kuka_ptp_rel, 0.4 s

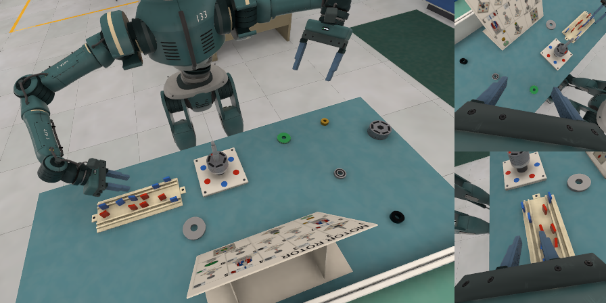R joints 54 76 -70 90 -57 70 -89, 415 -341 914, 0 65 -76, 100 0 0, 36. L joints 87 80 -60 113 -69 86 -19, 414 302 1159, 29 -42 -86, -83 -56 0, 90. Torso joints 425. Base. Camera 935 -53 1591, -61 9 -79, 28 95 -11

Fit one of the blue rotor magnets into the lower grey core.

R: PTP_REL {A1 0.69, A2 -3.24, A3 0.55, A4 -20.87, A5 2.29, A6 11.00, A7 -14.42}
